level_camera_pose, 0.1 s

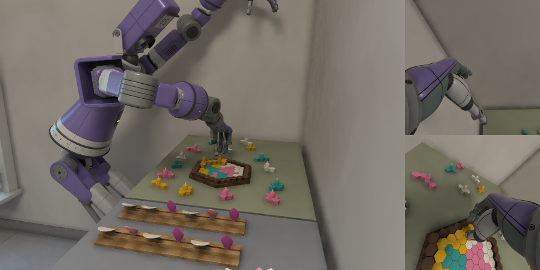R 69 386 1143, 2 100 1, 56 -2 83, 22, tips 15 28 125, 24 65 126, 6 65 126, -10 41 65. L 248 -149 1391, 20 95 -23, -97 18 -14, 96, tips 15 12 123, 21 -106 124, 4 -106 125, -13 -107 122. Base. Camera 1251, 0 27 96, 100 -1 0
R517597536502600501556498583022t500500500i500500500m500500500r500500500 L562463598520595477403518486096t500500500i500500500m500500500r500500500 B500500500

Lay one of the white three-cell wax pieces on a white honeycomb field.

R518594537501600500556500583022i500501500r500500502
